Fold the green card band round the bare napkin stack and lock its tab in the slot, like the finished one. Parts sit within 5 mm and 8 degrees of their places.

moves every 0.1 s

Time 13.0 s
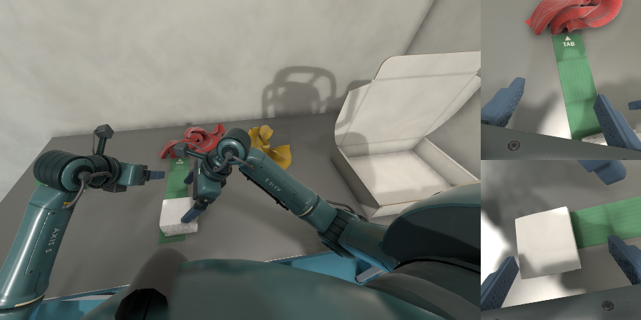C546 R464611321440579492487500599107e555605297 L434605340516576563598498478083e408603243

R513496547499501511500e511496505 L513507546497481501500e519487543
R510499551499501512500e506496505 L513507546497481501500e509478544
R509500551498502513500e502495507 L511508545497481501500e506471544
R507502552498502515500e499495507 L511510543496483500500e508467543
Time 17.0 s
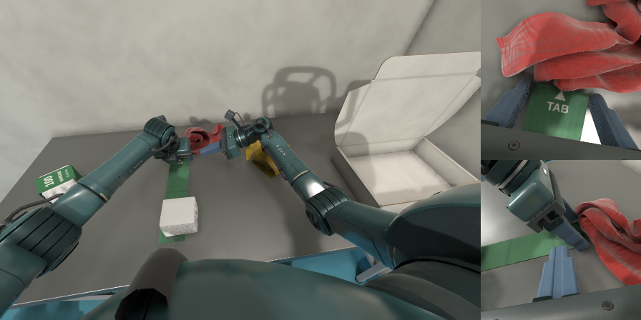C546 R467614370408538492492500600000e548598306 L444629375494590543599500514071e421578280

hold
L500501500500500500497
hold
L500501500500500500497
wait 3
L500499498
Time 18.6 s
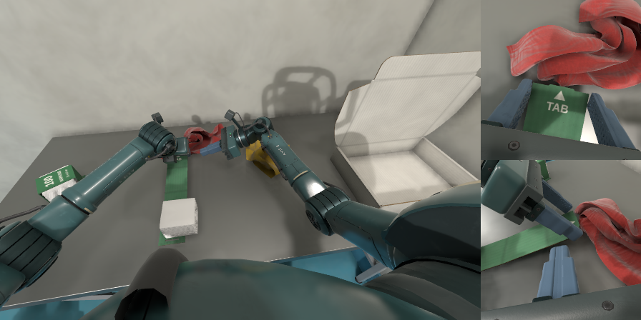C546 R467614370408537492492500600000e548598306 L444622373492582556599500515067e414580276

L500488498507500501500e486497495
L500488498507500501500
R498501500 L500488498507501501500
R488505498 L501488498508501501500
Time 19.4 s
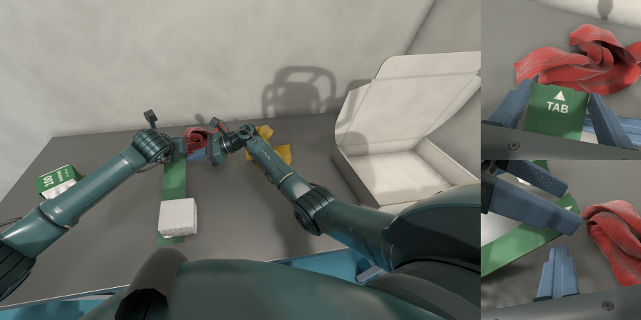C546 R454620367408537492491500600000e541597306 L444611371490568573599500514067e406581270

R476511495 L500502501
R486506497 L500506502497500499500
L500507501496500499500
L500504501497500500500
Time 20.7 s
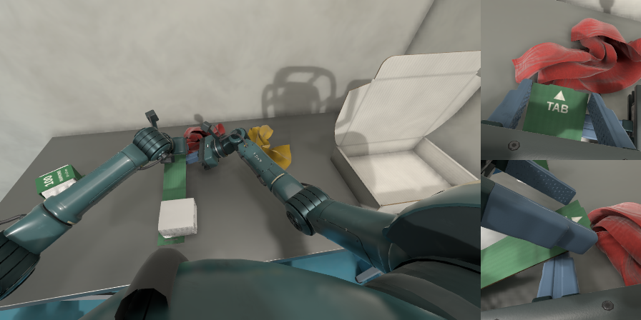C546 R449622366408537492492500600000e537597305 L444613372490571569599500514067e407580272

hold
hold
L500500500500500500514
hold
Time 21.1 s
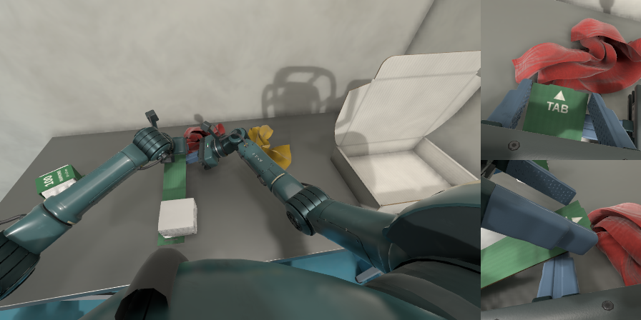C546 R449622366408537492491500600000e537597305 L444613372490571569599500514072e407580272

hold
hold
L500496498
L500489495
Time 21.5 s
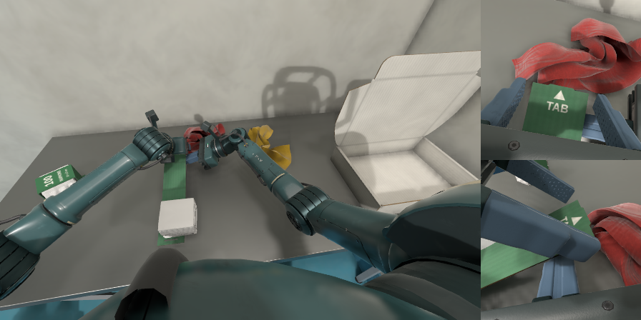C546 R449622366408537492492500600000e537597305 L444613371490571569599500514081e407580271

L500483494
L501483494
L501487495
hold
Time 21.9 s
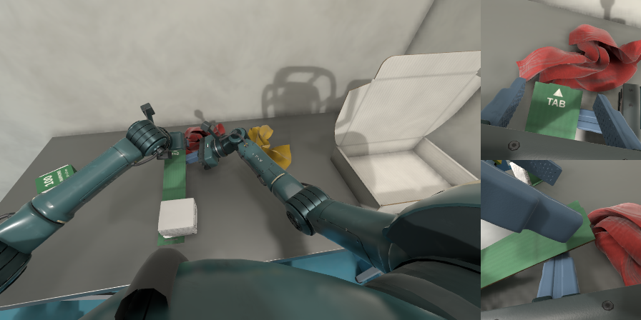C546 R449622366408537492492500600000e537597305 L444607369490571569599500514081e405579271

hold
hold
L499497488501505500460
L497494475502510500460
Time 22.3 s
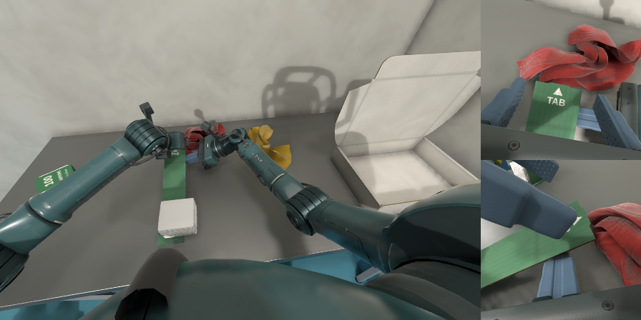C546 R449622366408537492492500600000e537597305 L444606368491571569599500513081e403579270

L494491463503515499460
L494490457504518499460
L494490454504519499460
L496491456504519499460
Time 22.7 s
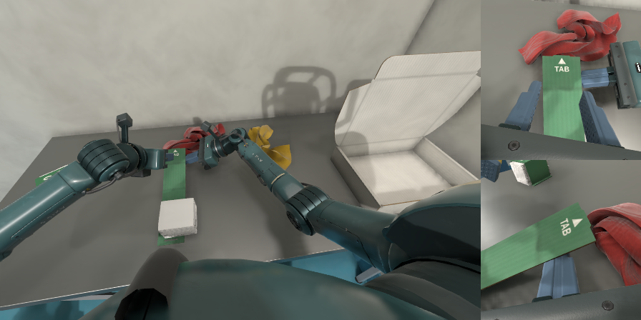C546 R449622366408537492491500600000e537597305 L442601350510567574599499488042e388578254

L498494460504519499460e469485458
L500497465504519498467
L502501469503520497500
L504504473503520497500
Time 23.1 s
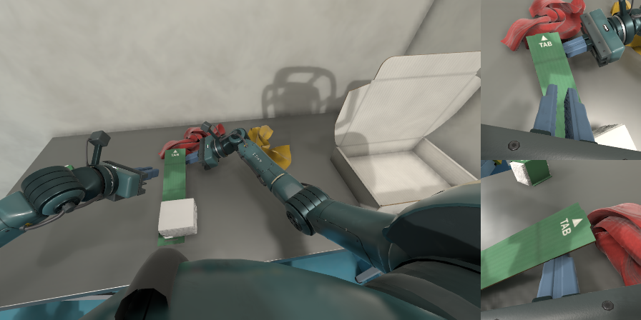C546 R449622366408537492491500600000e537597305 L441600336529563572593499464010e377572237

L505505476503520497500
L506505477503519497500
L506505477503519497500
L506506477503519497500
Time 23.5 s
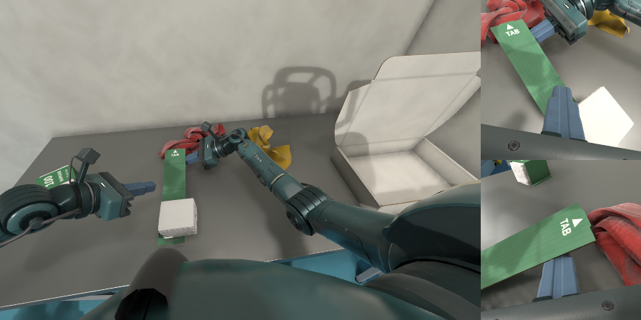C546 R449622366408537492491500600000e537597305 L444602324553557562577498436000e372566228

L505506477503519497500
L505506476503519497500
L506505476503520497500
L506505477503520497500
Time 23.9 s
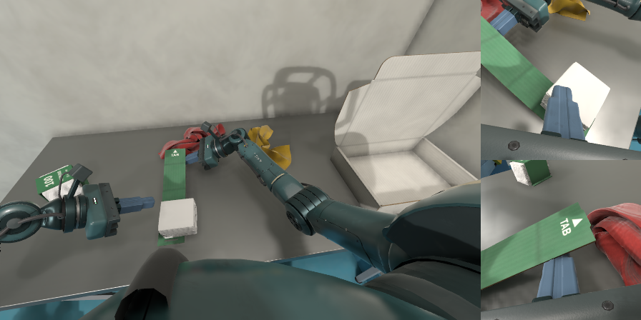C546 R449622366408537492492500600000e537597305 L446605314571553547556498417000e371565223

L505507479503518497500
L504510482503514497500
L502514489502508498500
L501517496
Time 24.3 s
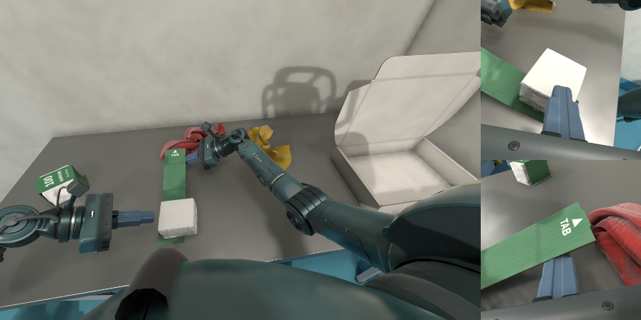C546 R449622366408537492492500600000e537597305 L447609307581548534539500408000e372569221

L500515499500501500500
L501512500
L500507500
hold
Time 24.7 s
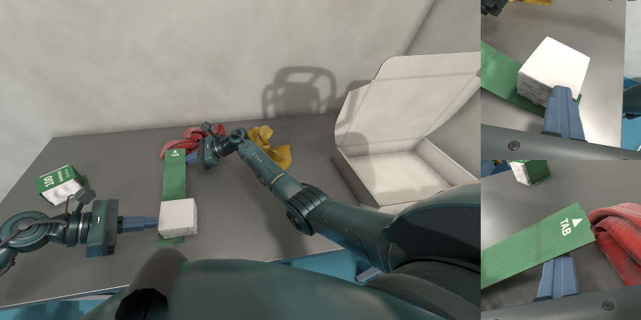C546 R449622366408537492492500600000e537597305 L448614307581548533538500407000e373571221

hold
hold
L500501500
L500503500
hold
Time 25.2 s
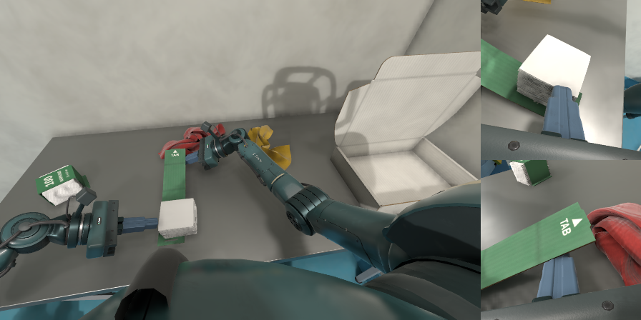C546 R449622366408537492492500600000e537597305 L448615307581548533538500408000e373572221

hold
hold
R509502498500500499540 L491493499499497502540
R519503497500500499540 L482486498498494504540
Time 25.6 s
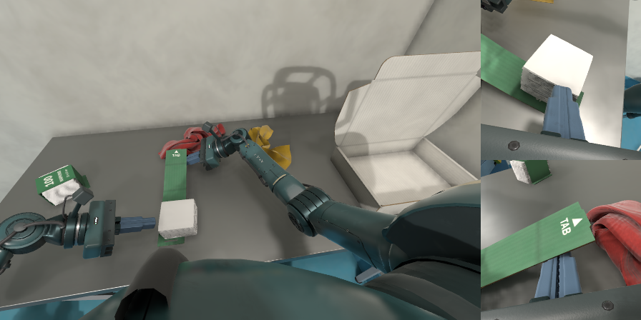C546 R451623365408538492492500600005e538597305 L445613306579550535541500409003e373571220

R526503495500500498540 L477481498497491506540
R527499492500500497540e521512489 L477482498497489506540
R526488483500500492540e526513488 L478485499496488506540
R525477474501499487540e530509490 L481488499496487505540
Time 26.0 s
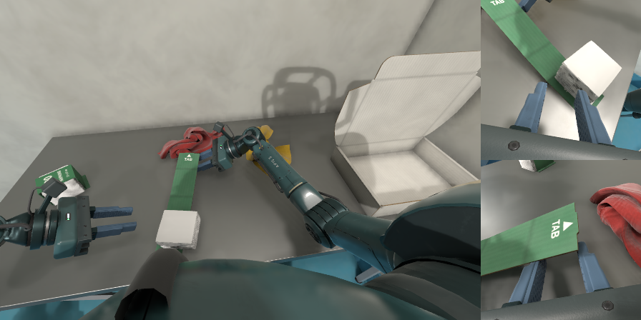C546 R462619360412546493492500600041e547602301 L436606306568559544555499417039e369560214

R523471467502498484540 L482489499496487505540
R520471464501498484540 L482490499495487506540
R512475460501498484540 L482491500495487506540
R503481454501498485540e506500500 L482491500495487506540
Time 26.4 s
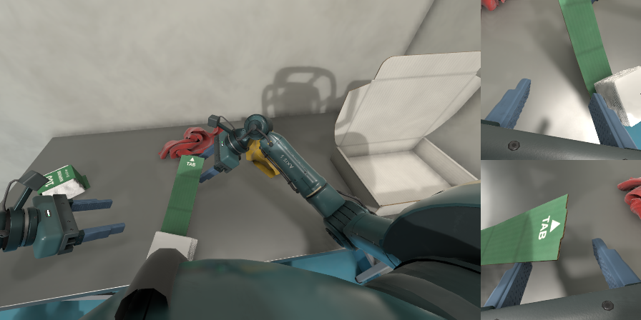C546 R469609346423563492490500599073e559603300 L429602305555566551568499427070e368554210

R492489452501498487537e495502498 L485492499496489505540
R484496451501498488500e487503497 L489494499497492503500
R480499452501499489500 L494497500
R479499454501499490500 L497499500499498501500
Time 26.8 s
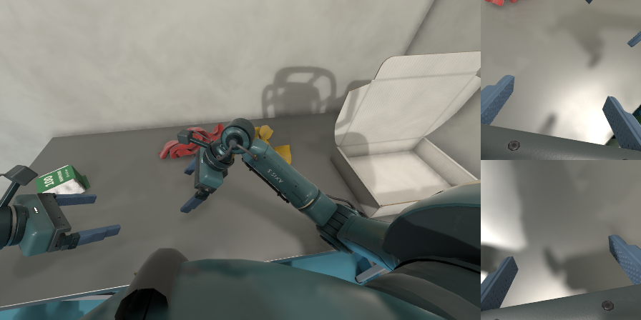C546 R463606323437578492488500599110e554604299 L424600305546571554577500436110e368551208

R483500463501499492500
R488500473501499494500 L500500500500500500500
R494500486
R498499495
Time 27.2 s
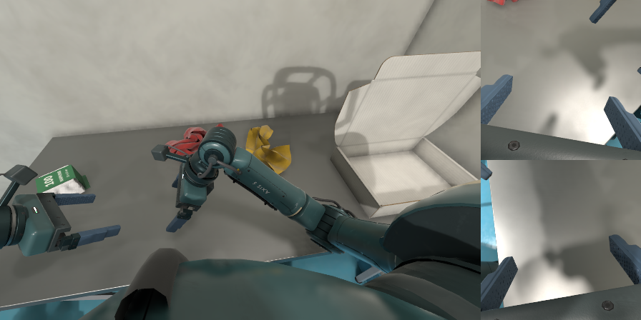C546 R459606313443582493487500599110e548604298 L424600305545571554577500436110e368551208

R500500499
hold
hold
hold
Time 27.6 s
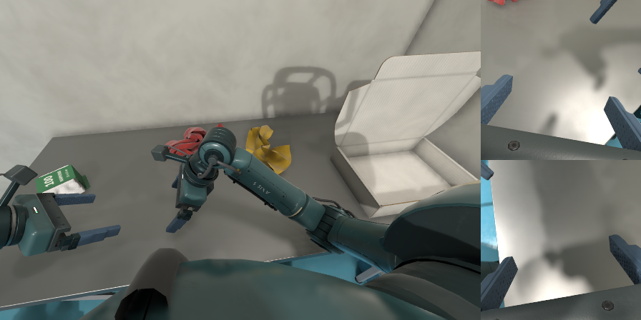C546 R459606313443582493487500599110e548604298 L424600305545571554577500436110e368551208

hold
hold
L502500487500505500500
L503500473500510500500
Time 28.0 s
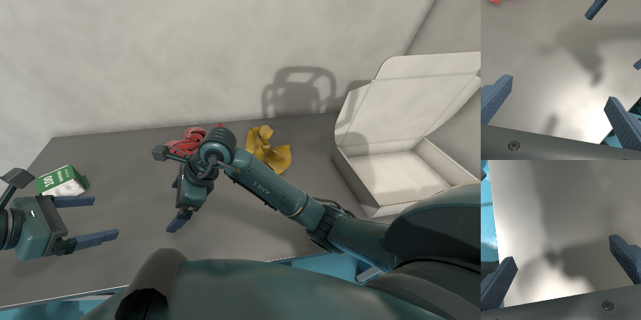C546 R459606313443582493487500599110e548604298 L424600303547571553575500434110e368550206

L503500461500514500500
L504500456500517500500
L505500454500518500500
L504500453500518500500
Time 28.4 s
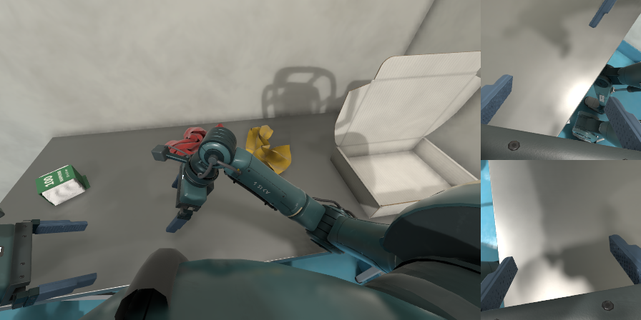C546 R459606313443582493487500599110e548604298 L426600283558571539556500417110e369541195

L504500453500519501500
L504500454500518501500
L503500462499515500500
L502500472499511500500e506490487
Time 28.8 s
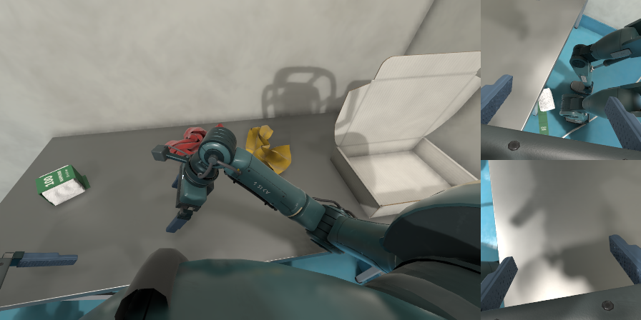C546 R459606313443582493487500599110e548604298 L427600265565572525535500406110e373531186

L501500485500506500500e504498493
L500500495
hold
hold
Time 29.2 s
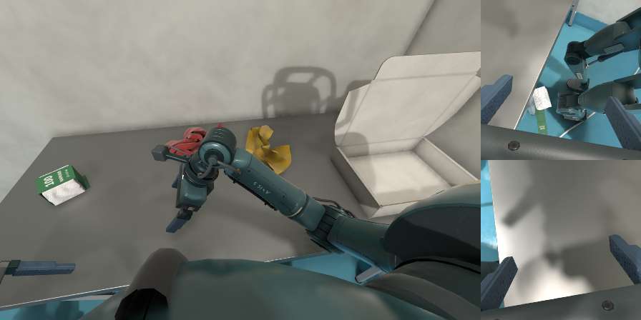C546 R459606313443582493487500599110e548604298 L428600263566572523532500405110e374530183

L493509494499499500464
L487519488499497501500
L482526483500495501500
L479529480500494501500
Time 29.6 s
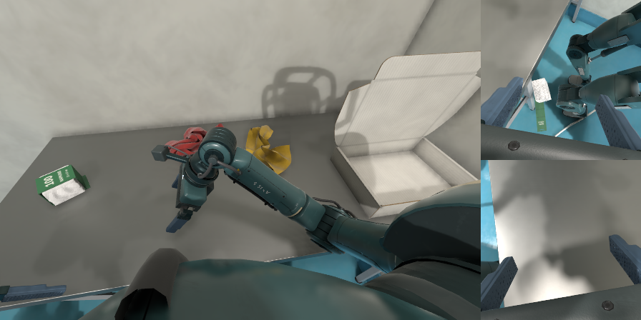C546 R459607313443582493487500599110e548604298 L423607258564572525536500407087e376528181

L477531479499493501500
L478532480499493501500
L481534482500494501500
L485537485500494501500
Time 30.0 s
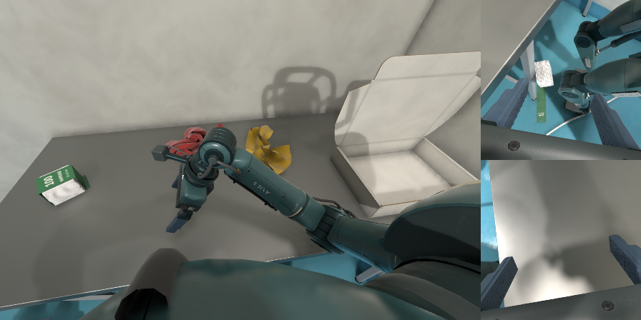C546 R459606313443582493487500599110e548604298 L413623249560573531546500411074e377527180

L491539491500494500500
L495542496500494499500
L500542501501494498500
L504541504502495498500
